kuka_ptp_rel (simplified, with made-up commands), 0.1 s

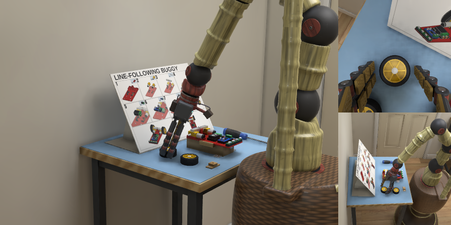R joints -4 -11 41 122 37 13 -59, 452 69 29, 30 16 -94, 47 -88 0, 77. Torso joints 127. Camera -536 1262 534, 62 -75 -24, -77 -64 1

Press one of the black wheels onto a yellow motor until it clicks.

PTP_REL {A1 0.01, A2 0.14, A3 -0.07, A4 -0.03, A5 -0.11, A6 -0.01, A7 0.09}
GRIP(37.4)
